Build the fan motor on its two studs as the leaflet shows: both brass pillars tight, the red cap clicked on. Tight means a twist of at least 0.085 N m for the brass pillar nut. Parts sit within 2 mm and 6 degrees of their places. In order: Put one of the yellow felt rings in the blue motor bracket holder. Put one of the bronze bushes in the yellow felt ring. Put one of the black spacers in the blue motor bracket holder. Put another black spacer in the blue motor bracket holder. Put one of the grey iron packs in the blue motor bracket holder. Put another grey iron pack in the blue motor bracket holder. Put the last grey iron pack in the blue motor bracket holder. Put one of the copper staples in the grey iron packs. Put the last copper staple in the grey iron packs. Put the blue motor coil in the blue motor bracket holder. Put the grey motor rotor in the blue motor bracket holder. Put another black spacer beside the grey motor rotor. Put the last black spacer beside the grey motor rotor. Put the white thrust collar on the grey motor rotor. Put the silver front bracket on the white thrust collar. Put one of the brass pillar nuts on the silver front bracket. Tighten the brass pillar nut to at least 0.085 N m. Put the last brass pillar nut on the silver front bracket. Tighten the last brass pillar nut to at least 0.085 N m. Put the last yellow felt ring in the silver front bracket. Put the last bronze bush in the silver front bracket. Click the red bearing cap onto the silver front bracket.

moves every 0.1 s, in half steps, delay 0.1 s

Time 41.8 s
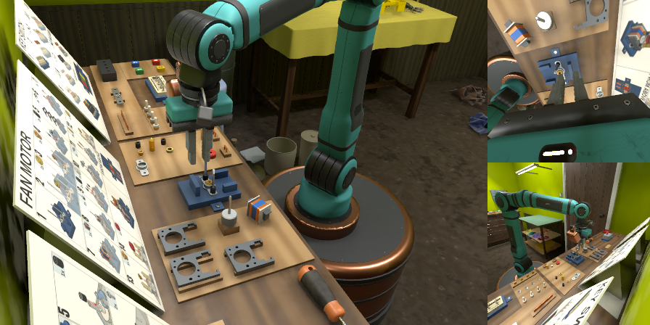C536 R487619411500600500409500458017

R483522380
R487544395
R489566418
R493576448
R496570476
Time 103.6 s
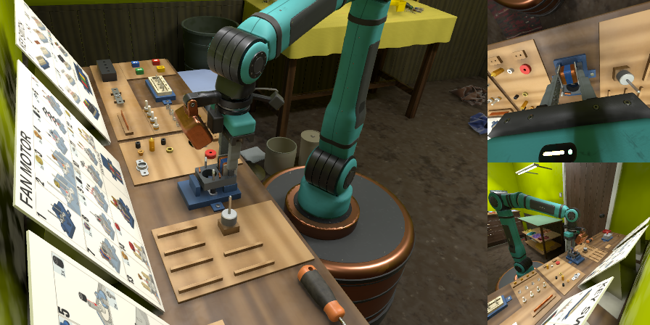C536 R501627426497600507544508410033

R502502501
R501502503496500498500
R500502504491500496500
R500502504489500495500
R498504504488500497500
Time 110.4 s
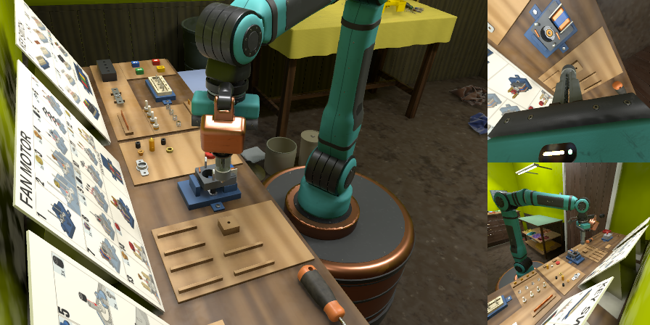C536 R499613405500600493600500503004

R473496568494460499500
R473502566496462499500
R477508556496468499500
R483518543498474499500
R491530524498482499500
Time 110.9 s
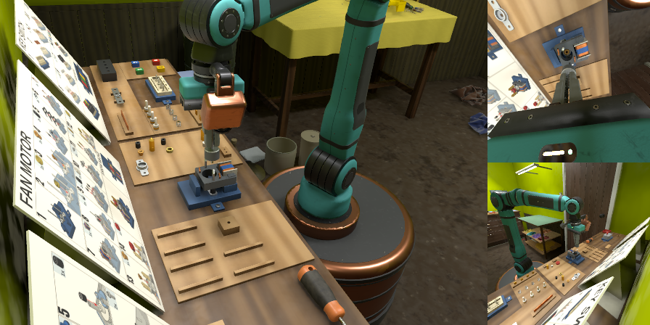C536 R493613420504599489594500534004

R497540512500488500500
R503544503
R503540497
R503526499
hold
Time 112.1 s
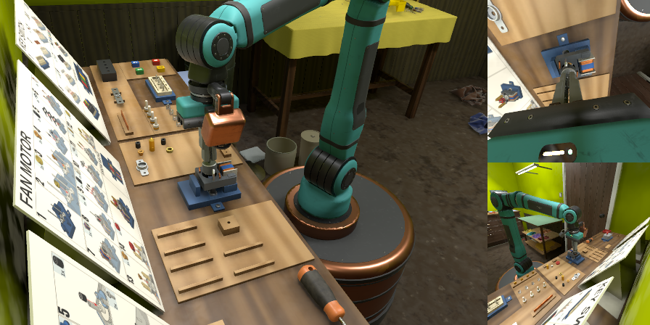C536 R492624422505599489591500542004

R501504503
R502504501
R502504501
R501504503
hold
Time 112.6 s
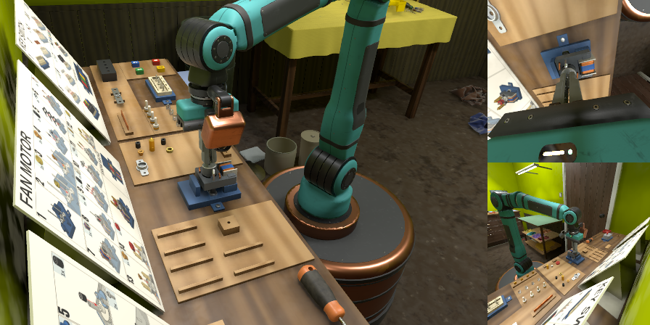C536 R492625422505599489591500542004

R500500504
R500500504
hold
R502502501505500503500
R503504499513500506500
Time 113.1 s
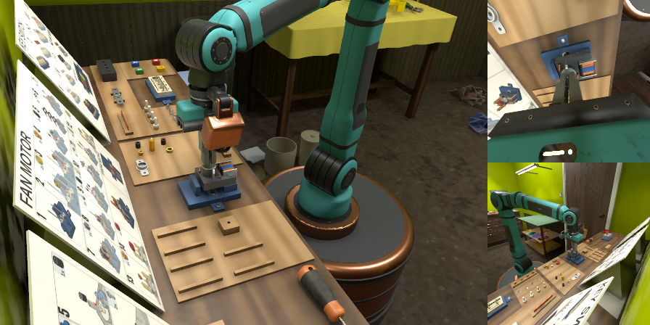C536 R492626423505599489591500542004

R502506496518500508500
R502504496516500508500
R503504499511500505500
R502504501
R501506503
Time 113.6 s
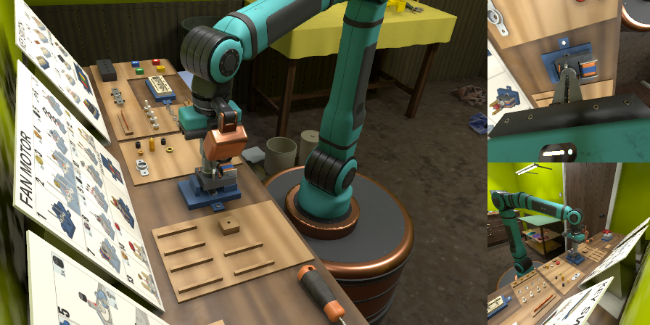C536 R492628422500600500591500542004

R502506501
R502506501
R502506501
R501504503
hold
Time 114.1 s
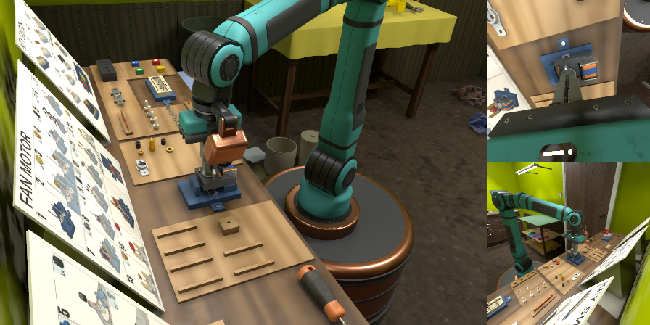C536 R492630422500600500591500542004

hold
hold
R502498501500500500514
R502498501500500500507
hold
hold
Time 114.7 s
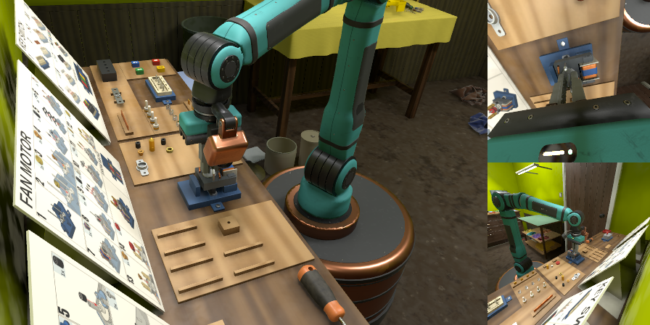C536 R492630422500600500591500542011

R499490502
R499478502
R501460503
R501442503
R499438506
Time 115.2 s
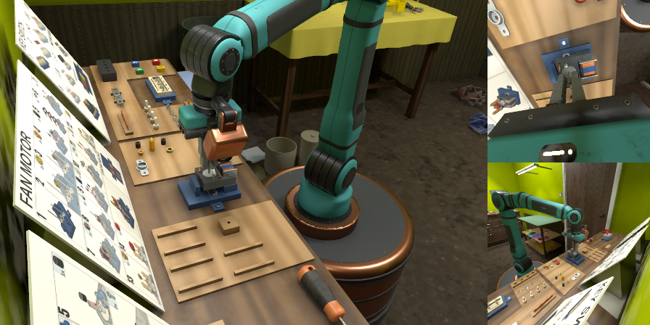C536 R492626422500600500591500542011

R495444511
R485460522
R478474534
R463484551500500500508
R449492571
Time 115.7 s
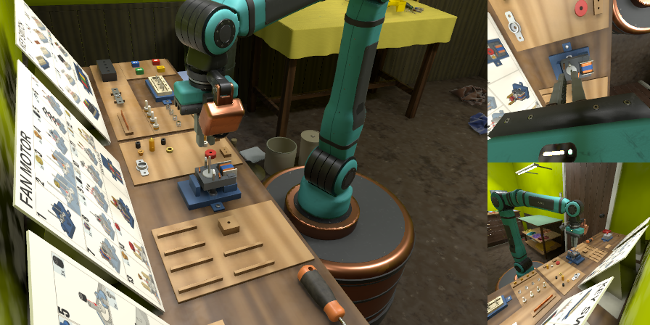C536 R489616426500600500591500542011

R437496588
R433498597
R430502598
R430508600
R431524596
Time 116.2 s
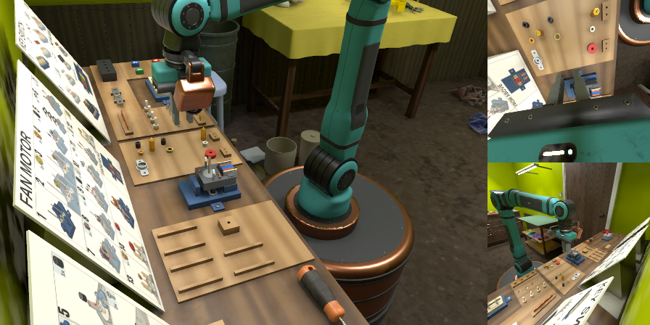C536 R474616446501600500591500542019

R436542591
R447564577
R461582557
R477586536
R489574519
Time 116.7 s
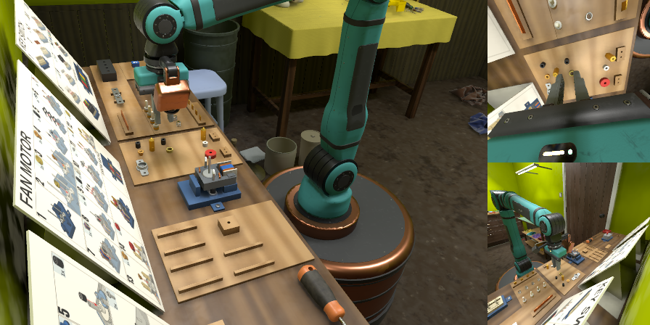C536 R461628463501600500591499542019

R497548507
R501524503
hold
hold
hold
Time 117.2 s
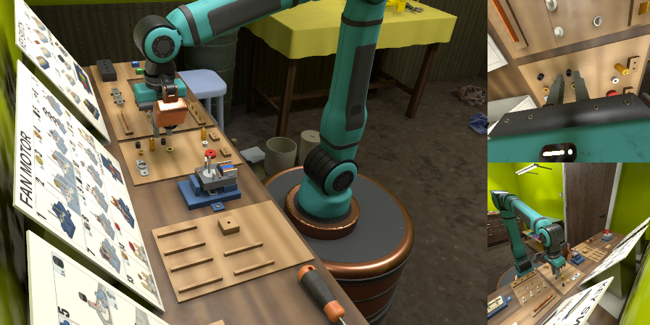C536 R460637465500600500591500542019

hold
hold
hold
R503498499
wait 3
R502504501
R502510501
R502516501
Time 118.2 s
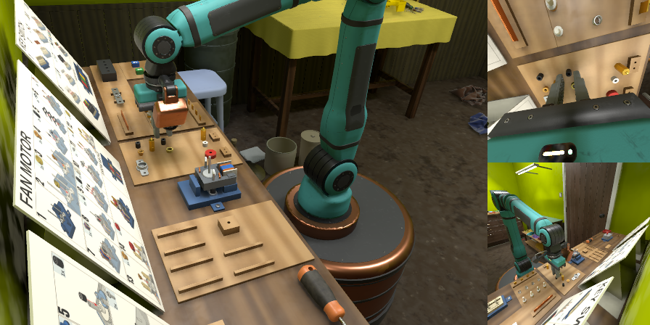C536 R461638464500600500591500542019

R502516501
R502512501
R502510501
hold
R502504501
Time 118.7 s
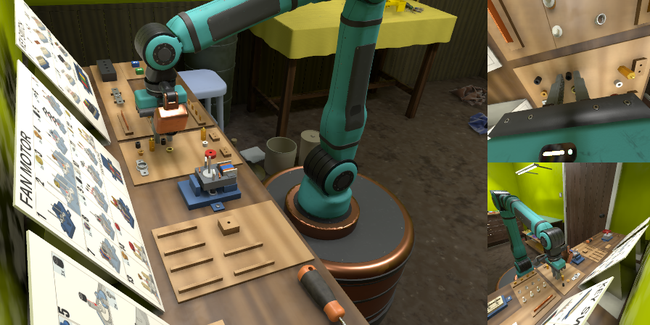C536 R461641464500600500591500542019

hold
R502498501500500500489
hold
hold
hold
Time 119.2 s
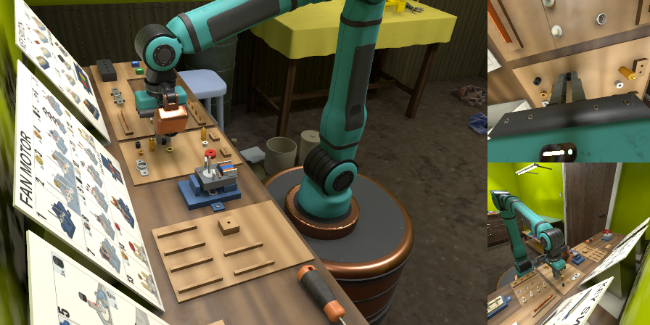C536 R461642464500600500591500542011

R502488501
R503468499
R507442494
R514416484
R527408466
R539410445
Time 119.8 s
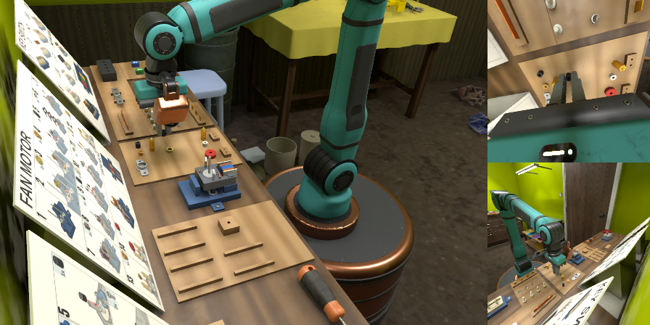C536 R462633463500600500591500542011

R552428425
R562448414
R568470406
R571484403
R572494401
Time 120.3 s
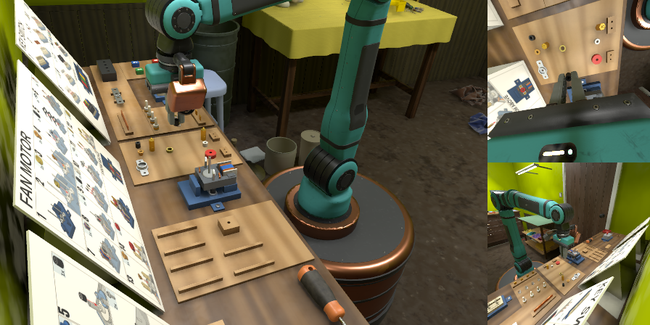C536 R473618447500600501591500542011

R572498401
R570500405
R565500411
R554502426
R541508444
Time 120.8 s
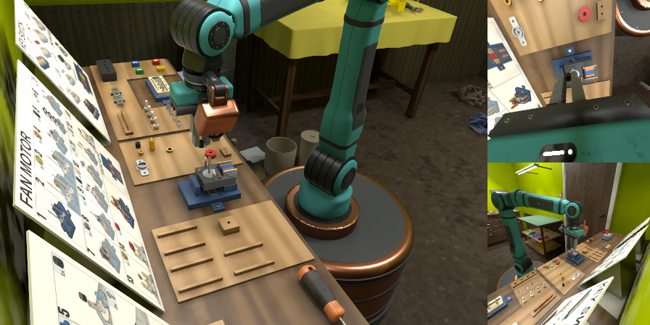C536 R489617425500600501591500542011

R528516464
R516524481
R508524493
hold
R502504501
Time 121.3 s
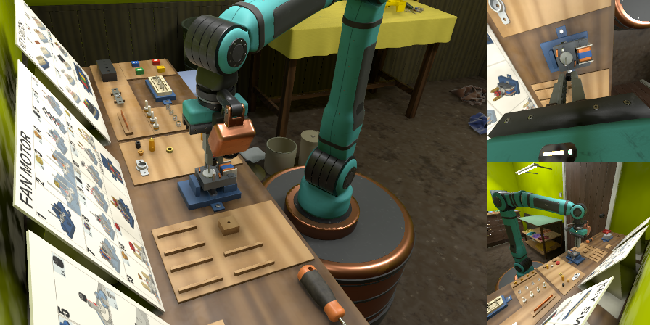C536 R495621416500600501591500542011

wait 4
R501498503
hold
hold
R499502502
R499506502
R501508503
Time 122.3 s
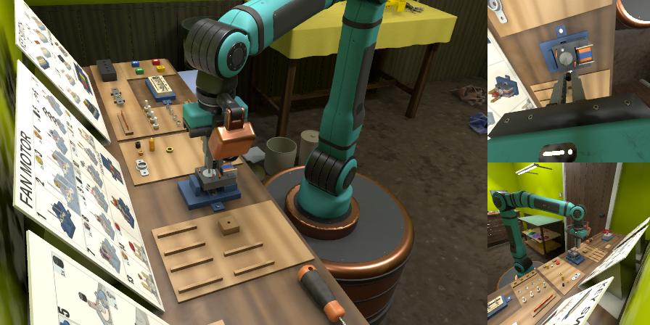C536 R495623416500600500591500542011

R501508503
R501510503
R502516501
R502522501
R502524501
